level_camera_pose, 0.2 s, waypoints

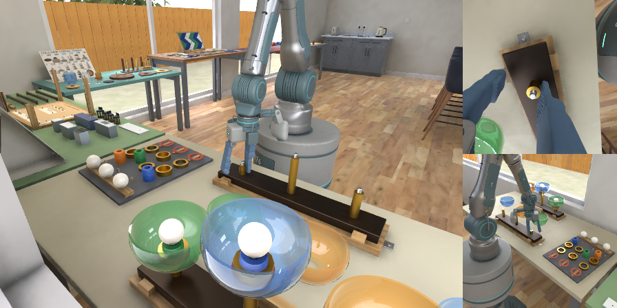R 50 421 759, -1 100 0, 94 1 35, 60. Base. Camera 484, 0 44 90, 100 -1 0
R512605440499600500594501535060 B500500500

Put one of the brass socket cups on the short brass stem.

R512605440499600500594501535064
